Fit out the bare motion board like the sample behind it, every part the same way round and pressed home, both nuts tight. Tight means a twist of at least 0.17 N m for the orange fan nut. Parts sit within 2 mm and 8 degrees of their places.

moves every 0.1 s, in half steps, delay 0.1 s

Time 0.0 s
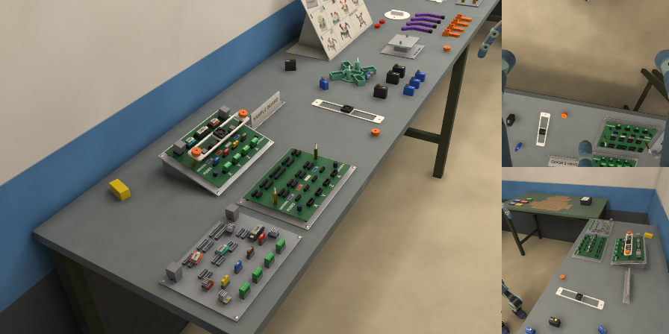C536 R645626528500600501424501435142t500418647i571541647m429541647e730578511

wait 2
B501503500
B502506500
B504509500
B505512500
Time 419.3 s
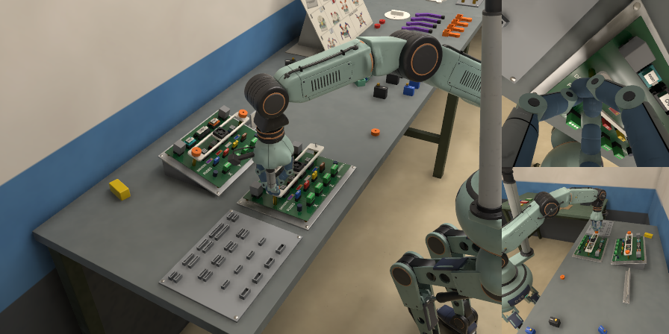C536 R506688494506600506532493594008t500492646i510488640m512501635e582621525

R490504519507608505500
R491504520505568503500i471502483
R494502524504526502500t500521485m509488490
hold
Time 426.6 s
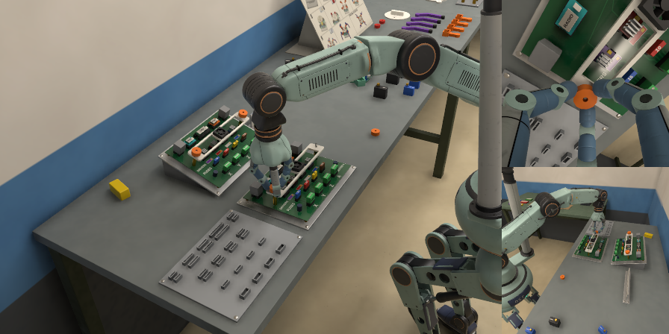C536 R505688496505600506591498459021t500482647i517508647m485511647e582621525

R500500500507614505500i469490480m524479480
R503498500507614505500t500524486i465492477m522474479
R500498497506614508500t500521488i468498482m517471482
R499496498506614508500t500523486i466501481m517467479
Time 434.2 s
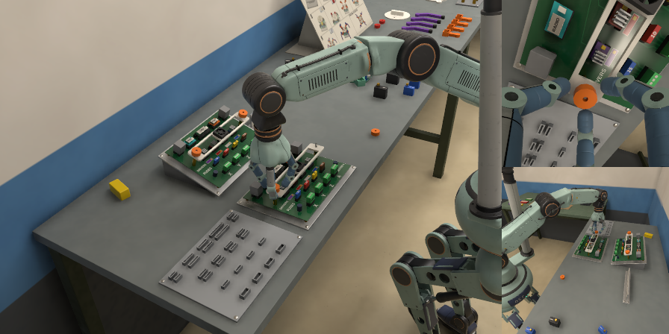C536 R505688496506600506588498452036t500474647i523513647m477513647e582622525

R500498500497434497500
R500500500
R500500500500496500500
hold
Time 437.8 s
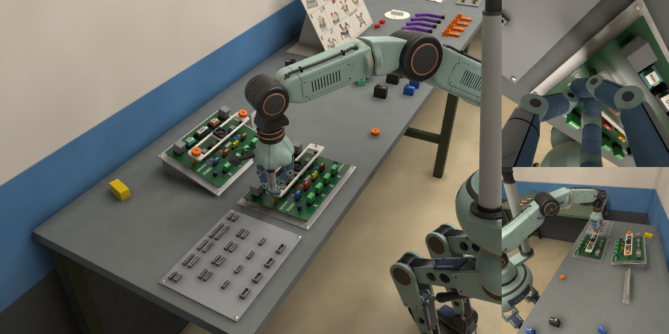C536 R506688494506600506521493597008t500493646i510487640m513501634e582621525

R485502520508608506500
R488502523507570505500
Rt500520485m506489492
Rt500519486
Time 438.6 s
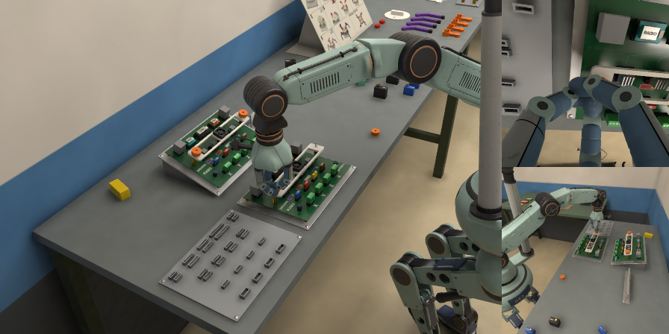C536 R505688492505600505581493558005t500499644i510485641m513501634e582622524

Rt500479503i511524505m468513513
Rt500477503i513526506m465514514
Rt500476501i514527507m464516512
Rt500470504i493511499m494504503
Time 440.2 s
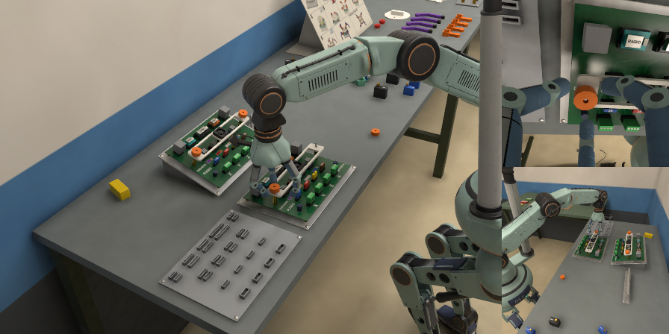C536 R505688496505600506582492557049t500474646i523514647m462524650e582622525

Rm514490496
Rm507495498
hold
Rm501499500
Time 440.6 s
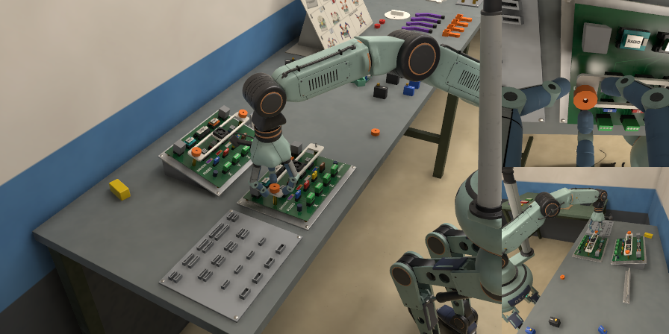C536 R505688497505600506582492557037t500474646i523514647m477513647e582621525

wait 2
R500500500500498500500t500499500
R500500500500496500500
R500500500500494500500
R500500500499486498500
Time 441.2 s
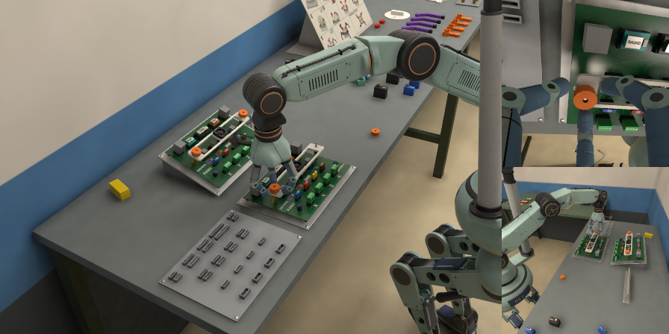C536 R505688497505600506581492559037t500473646i523514647m477513647e582621525

R500500500497448497500
R500500500495408494500
R499500498493388495500
R500500500493386495500
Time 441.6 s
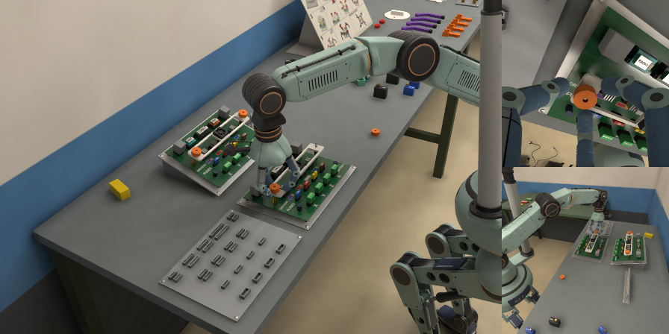C536 R505688496506600506543492590037t500473646i523514647m477513647e582622525

R500500500494386492500
R500500500494386492500
R500500500492386494500
R500500500493384495500
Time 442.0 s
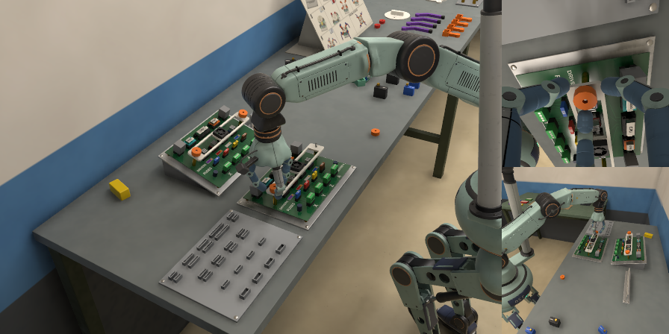C536 R505688496506600506460497592037t500473646i523514647m477513647e582622525

R500500500493384495500
R500500500494386492500
R500500500494386492500
R500500500493384495500
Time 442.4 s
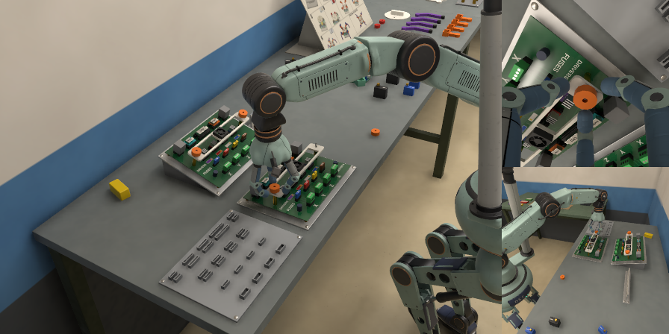C536 R505688496506600506404504528037t500473646i523514647m477513647e582622525

R500498500493386495500
R500500500495386494500
R500502500494386492500
R500500500494386492500
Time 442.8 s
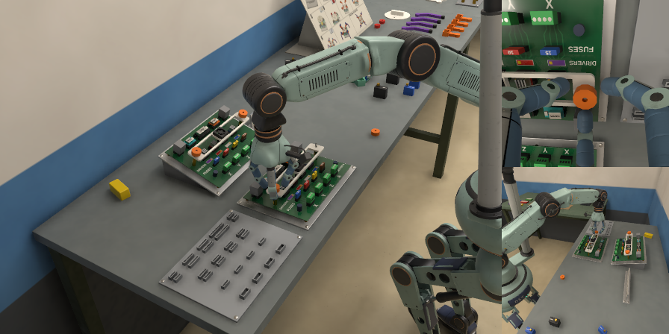C536 R505688496505600506417508445037t500473646i523514647m477513647e582622525

R500498500493384495500
R500500500493386495500
R500500500495386494500
R500500500495386494500
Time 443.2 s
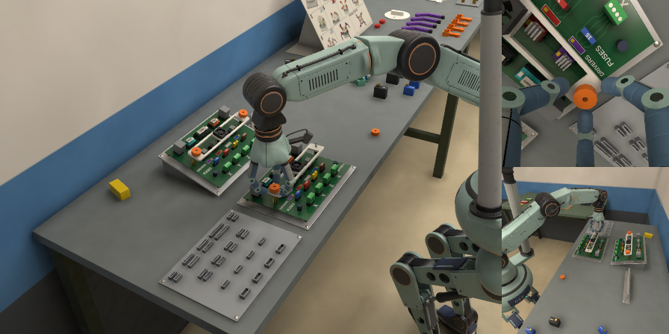C536 R505688496505600506489507401037t500473646i523514647m477513647e582621525

R500500500492386494500
R500500500492386494500
R500500500495386494500
R500500500495386494500
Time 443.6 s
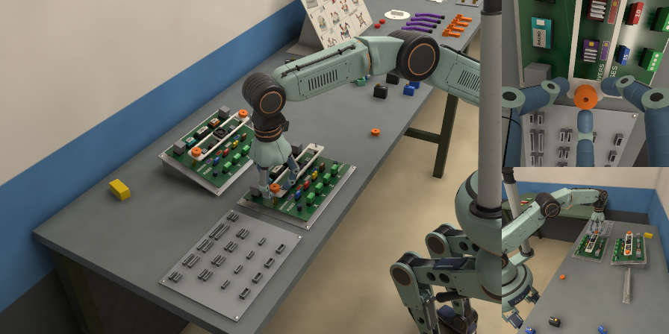C536 R505688496506600506568500427037t500473646i523514647m477513647e582622525

R500500500493386495500
R500500500493394495500
R500498500496434495500
R499500498499476498500
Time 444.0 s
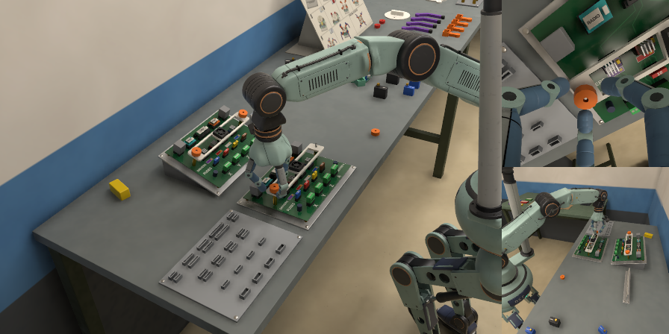C536 R505688496506600506600495498037t500473646i523514647m477513647e582622525

hold
hold
R501500502t500505500i495497500m505498500
R501500502500502500500
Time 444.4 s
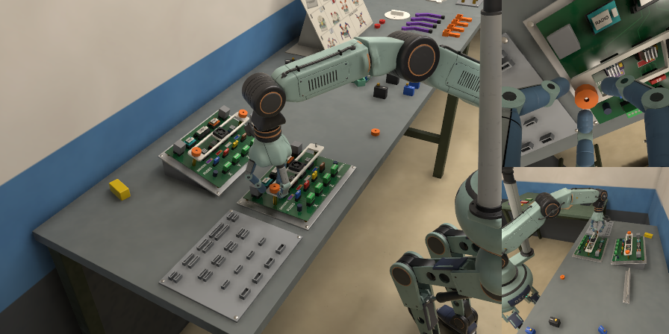C536 R504688496505600506600494502037t500473646i523513647m477513647e582622525

R500500500500504500500t500505500i495497500m505498500
R500500500500504500500t500505500i495497499m505497500
R500500500500510500500t500505500i495497500m504497500
R500500500501522502500t500505500i495497500m505497500
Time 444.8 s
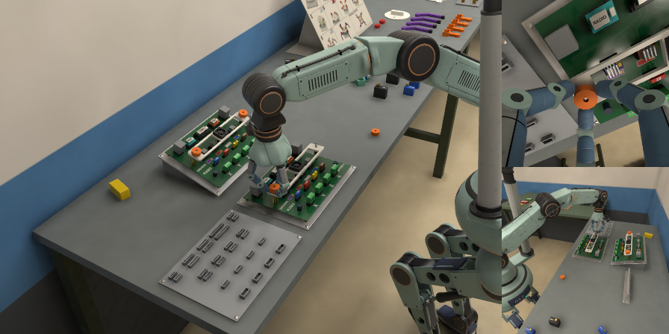C536 R505688496506600506600494500025t500479646i518510647m482511647e582622525

R500500500504556505500t500501500i499499500m501499500
R500500500507594505500t500509495i487493492m513492492
R500502500507610505500t500519489i474487483m524484483
R499502498505614506500t500526485i467485475m530478475
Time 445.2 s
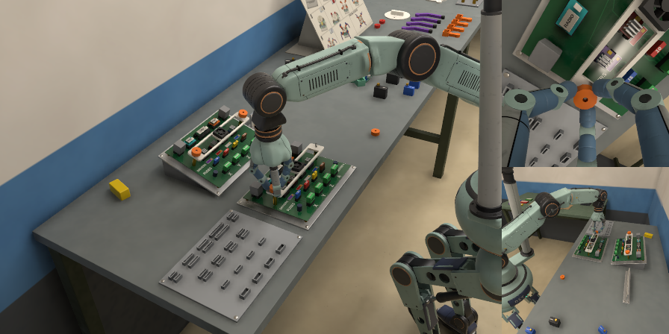C536 R505688496505600506592498460021t500482647i517507647m485512647e582622525

R500498500505616506500t500524486i466488476m527477477
R503498500507616505500i464492476m521474479
R502496499507612505500i465497478m519470479
R500496497508614506500t500523486i466501480m516466479
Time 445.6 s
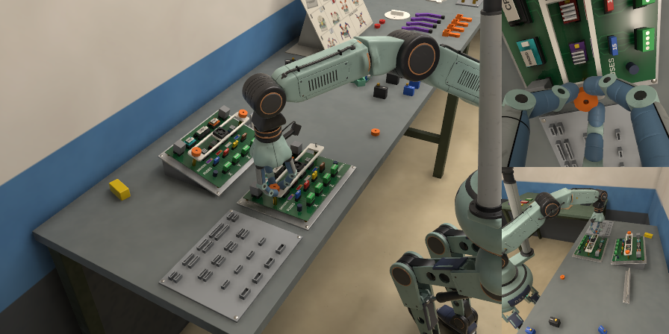C536 R505689497506600506519505402016t500484645i515496643m496517644e582622525

R495496497506616508500t501523486i469506484m513464480
R495494497506614508500i473498482m517472481
R492492499506614508500
R490492498506616508500t500523487i477501485m511474485
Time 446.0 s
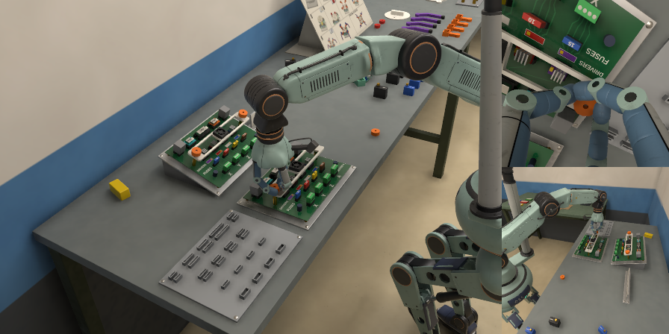C536 R506689497506600507447509415014t500486644i508490639m505517639e582621525

R492490499505614509500
R492492499505614509500i477502486m500483496
R490492498505616509500
R488494502505614506500t500522487i475501485m501486495
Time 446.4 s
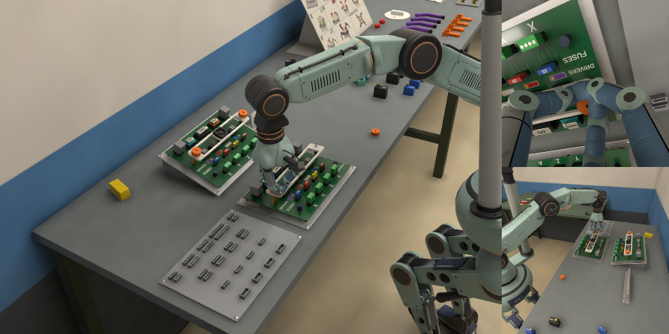C536 R506689496506600507400506497010t500489644i507489640m514505633e582621525

R488496505505614506500t500523487i474501484m502486494
R488498507506616508500t500523487i472500483m504486493
R489498509508616509500t500524486i471501482m505486493
R488500507506616508500i470500482
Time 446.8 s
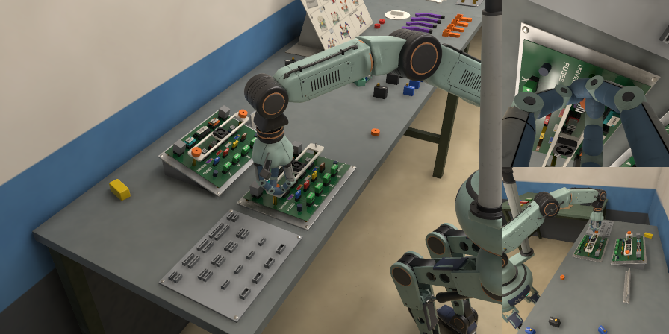C536 R506688496506600506432500573010t500490645i509487640m513503634e582621525

R487502506506616508500m506486492
R488502507508614506500t500526484i468500481m507486491
R490502510508614506500i468500480
R489504515508616506500
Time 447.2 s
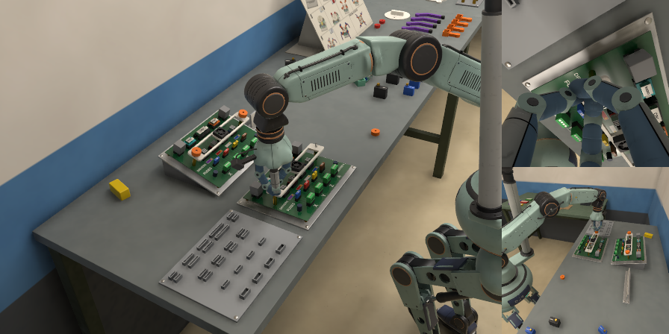C536 R506688494506600506512494599008t500492646i508486641m513501635e582621525

R488504517508614506500m508487490
R493504519508608506500
R492502522507568505500
Ri470504482m507489491
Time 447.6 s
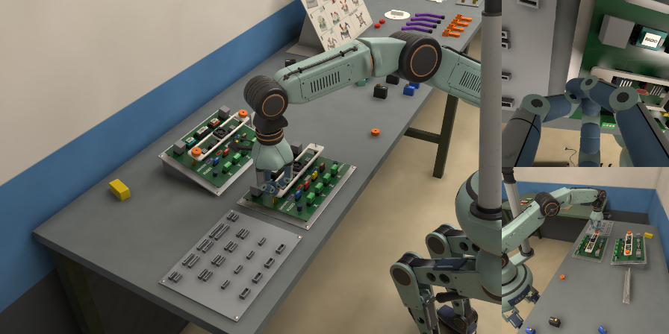C536 R505688493505600505579493561007t500497644i508483639m513499634e582621524

hold
hold
Rt500518487i470502480m507490491
Rt500508494i477506488m499495499
Rt500492499i496516499m480505508
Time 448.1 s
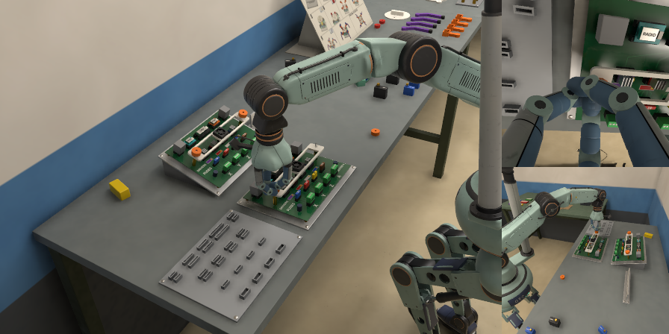C536 R505688493505600505581494558007t500498644i509483641m513499634e582622524

Rt500479502i511525505m467513512
Rt500474504i514527506m466514513
Rt500479502i513526507m465516512
Rt500493500i513522506m471517509
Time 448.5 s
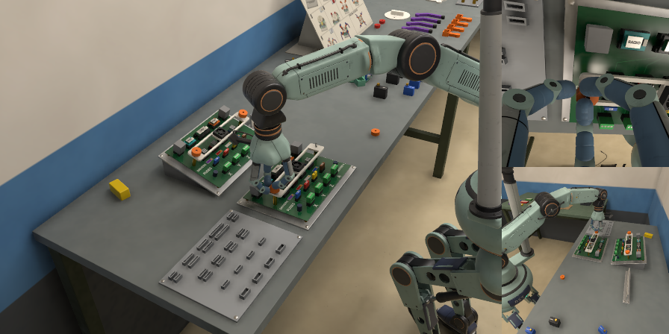C536 R504687497504600505582493557017t500476647i517501644m493502639e582621525

Rt500501499i504509501m472519509
Ri500503500m472519509
Ri498499500m472518509
Rm488508505
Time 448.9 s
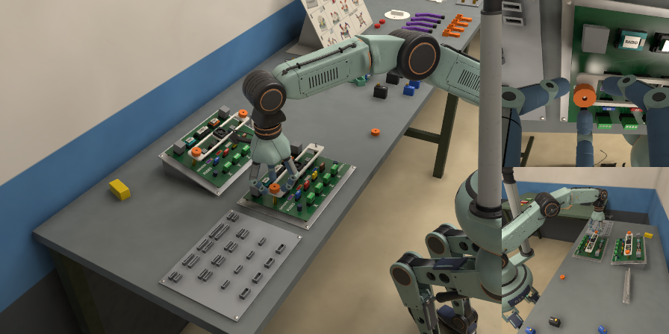C536 R504687497505600506582493557038t500473646i524515647m477512644e582621525

R500500500500500500500i499499500m509495499
Rm515491498
R500500500m512493498
hold
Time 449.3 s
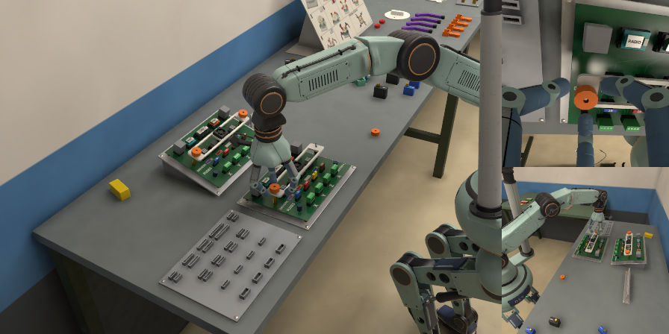C536 R505688496505600506582492557040t500474646i523513647m473516648e582622525

Rm503498499
hold
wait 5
R500500500500498500500
hold
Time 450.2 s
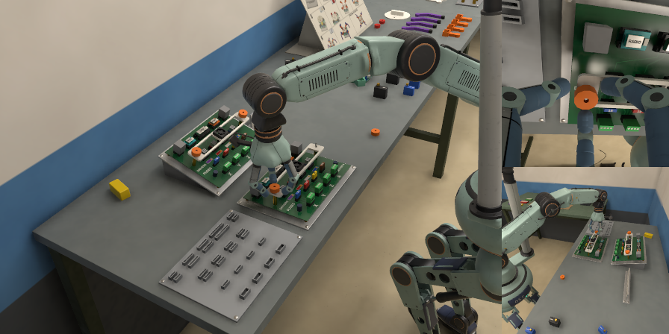C536 R505688496505600506582492557036t500474646i523513647m477513647e582622525

R500500500500494500500
R500500500499484498500
R500500500497448497500
R500500500495408494500
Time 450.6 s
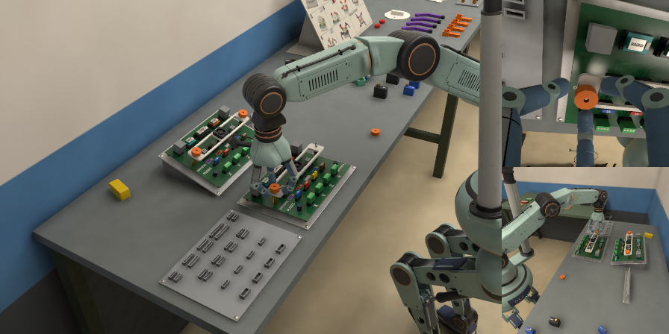C536 R505688496505600506575492566036t500474646i523513647m477513647e582622525

R500500500493390495500
R500500500493386495500
R501498502495386494500
R500500500494386492500
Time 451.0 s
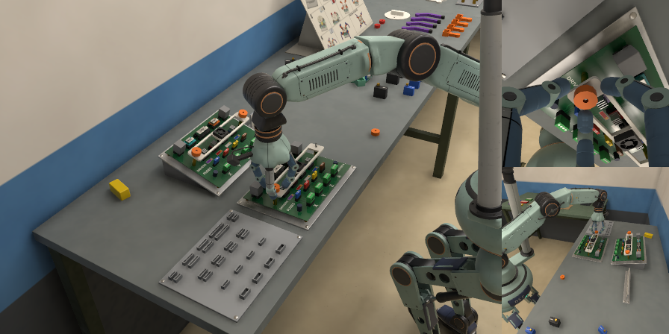C536 R505688496505600506502494600036t500474646i523513647m477513647e582621525

R500500500492384494500
R500500500492384494500
R500498500495384494500
R500500500495384494500
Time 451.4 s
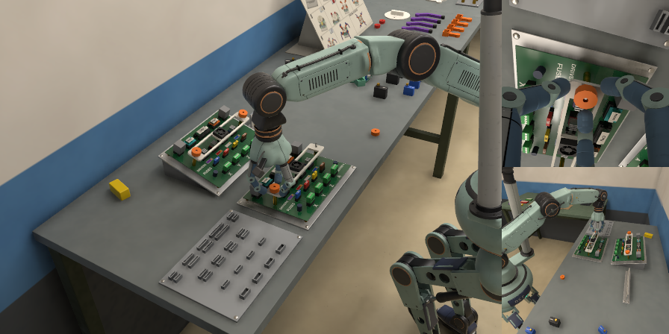C536 R505688496505600506425500566036t500474646i523513647m477513647e582621525

R500500500492386494500
R500500500492388494500
R500500500495386494500
R500500500495386494500
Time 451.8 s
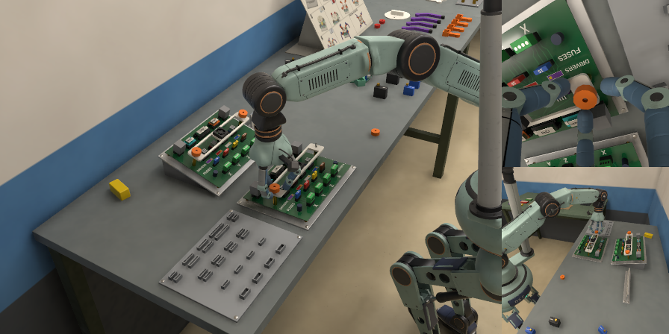C536 R505688496505600506401506486036t500474646i523513647m477513647e582621525

R500500500492386494500
R500500500492384494500
R500500500495384494500
R500500500495386494500
